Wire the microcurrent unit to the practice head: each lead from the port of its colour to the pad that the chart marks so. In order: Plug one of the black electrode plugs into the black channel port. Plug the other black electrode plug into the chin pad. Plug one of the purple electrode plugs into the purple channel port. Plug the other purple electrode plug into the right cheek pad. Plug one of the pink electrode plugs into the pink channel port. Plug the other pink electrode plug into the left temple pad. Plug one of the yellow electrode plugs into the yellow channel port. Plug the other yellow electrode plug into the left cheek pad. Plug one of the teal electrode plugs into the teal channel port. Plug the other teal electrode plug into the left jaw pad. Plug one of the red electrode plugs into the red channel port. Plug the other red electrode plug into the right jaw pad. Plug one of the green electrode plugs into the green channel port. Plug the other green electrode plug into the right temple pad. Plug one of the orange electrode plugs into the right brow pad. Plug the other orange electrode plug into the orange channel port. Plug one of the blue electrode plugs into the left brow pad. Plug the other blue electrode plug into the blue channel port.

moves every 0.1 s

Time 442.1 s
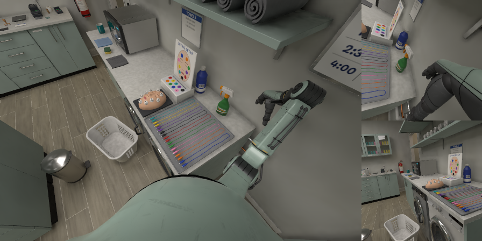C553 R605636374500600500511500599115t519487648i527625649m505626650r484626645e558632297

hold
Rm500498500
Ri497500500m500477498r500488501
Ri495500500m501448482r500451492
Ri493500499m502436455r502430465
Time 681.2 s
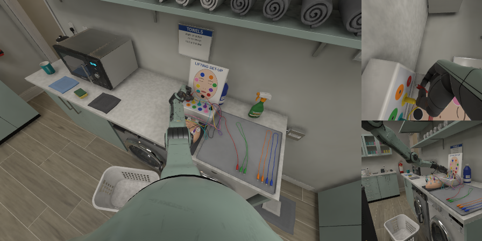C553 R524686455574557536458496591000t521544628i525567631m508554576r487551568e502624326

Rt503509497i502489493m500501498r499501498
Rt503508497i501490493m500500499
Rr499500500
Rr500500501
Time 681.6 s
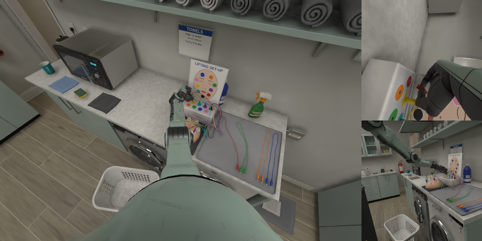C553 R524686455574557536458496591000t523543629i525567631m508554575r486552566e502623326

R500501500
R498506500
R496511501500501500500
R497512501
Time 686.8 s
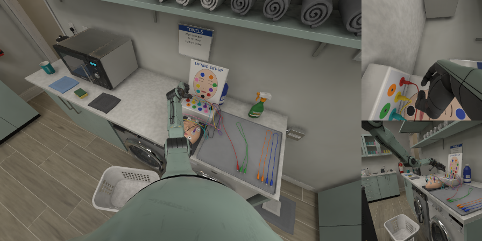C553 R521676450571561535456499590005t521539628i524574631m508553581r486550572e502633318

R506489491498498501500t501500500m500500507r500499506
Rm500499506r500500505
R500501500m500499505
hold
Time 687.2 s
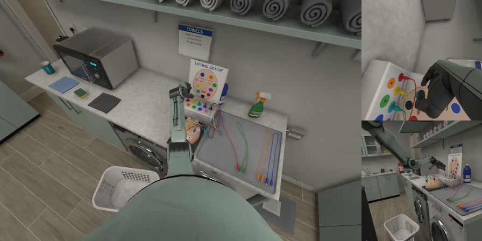C553 R522673447569563535454500589005t522539628i524574631m508552588r487549579e503635316

hold
Re500496501
R500500500e500491501
R500501500e500487501
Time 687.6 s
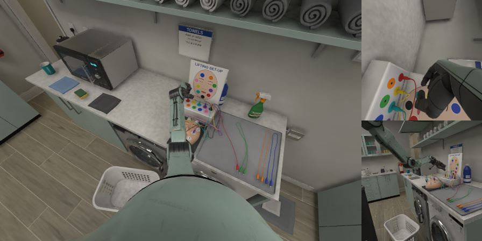C553 R522675447570563535455501589005t522539628i524574631m508552589r487549579e503635316

Re500485500
Re500483501
R500500500e500484501
R500499500e500488501
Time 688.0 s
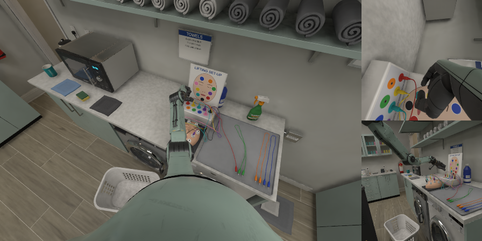C553 R522682447570563535455501589005t522539628i524574631m508552589r487549579e503635316

Re500493500
hold
hold
R508495487497499502500
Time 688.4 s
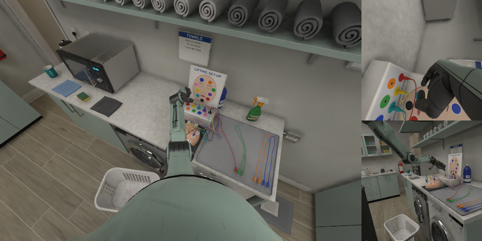C553 R522683447570563535455501589005t522539628i524574631m508552589r487549579e503634316

R516490475495497503500
R521490468494496504500
R525493461493495505500
R527496456492494505500
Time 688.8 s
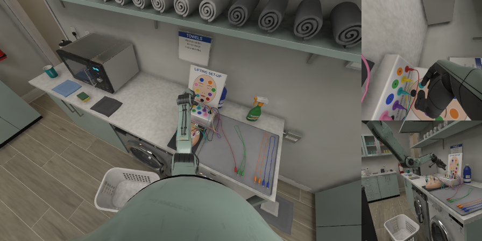C553 R530680434564570533449505586005t522539628i524574631m508552590r487549579e508644305

R528500455491494505500
R528503455491495506500
R529505455491495506500
R529506454491494506500
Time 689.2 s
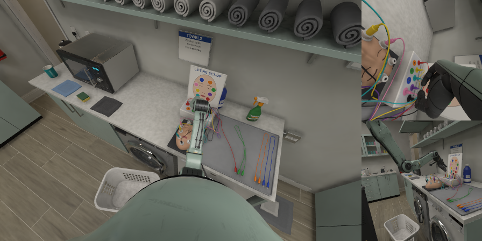C553 R542681413554579530441511580005t522539628i524574631m508552590r487549579e515650293

R529508455491494506500
R529510455491495505500
R528510456491495505500
R528511456490494506500
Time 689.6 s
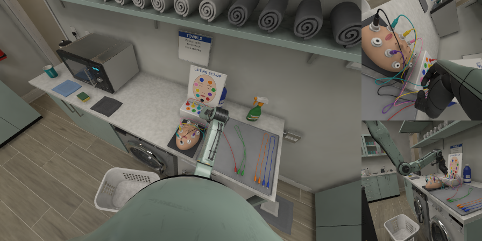C553 R554686394545586524433515572005t522539628i524574631m508552590r487549579e521654284

R528512455490494506500
R528512455491494506500
R528513456491494505500
R528514457491495505500
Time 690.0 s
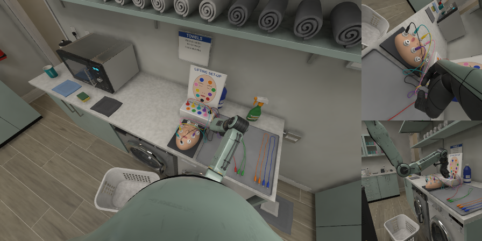C553 R565691374535592517424518563005t522539628i524574631m508552590r487549579e527654279

R527514457490495506500
R528515457490494506500
R528515457491494506500
R528516457491494505500
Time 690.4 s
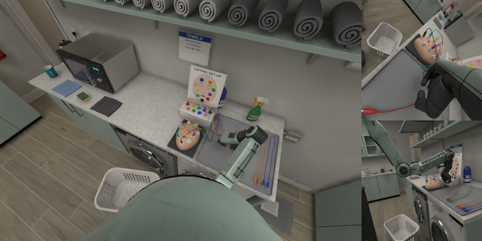C553 R577698354526596507418518554005t522539628i524574631m508552590r487549579e533654276

R527518457491494505500
R525519461491495505500
R521521468492496504500
R515519478494497503500
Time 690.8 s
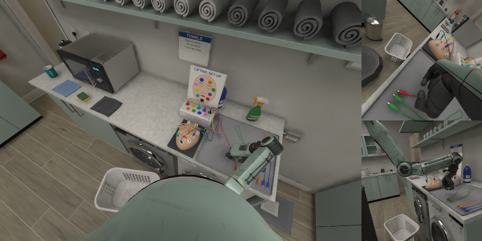C553 R588707337518598498412517545005t522539628i524574631m508552590r487549579e540652275

R508511490
R502503498499499500500
hold
hold
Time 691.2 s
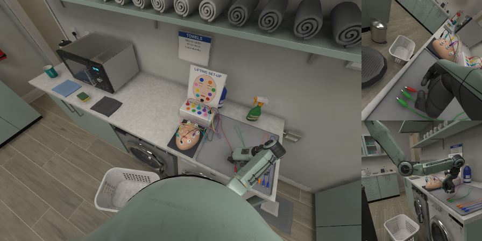C553 R589710335517598496411517542005t522539628i524574631m508552590r487549579e542651275

R500500500
hold
R500503500t500498500i499501499
R499511498
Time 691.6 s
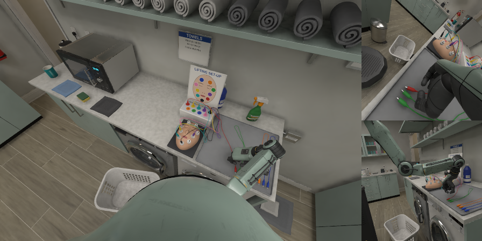C553 R589711335517598496411517542006t522538628i524574630m508552590r487549579e542651275

R497517495t500499500i500501500
R497518495500499500500
R498516496
R500513498
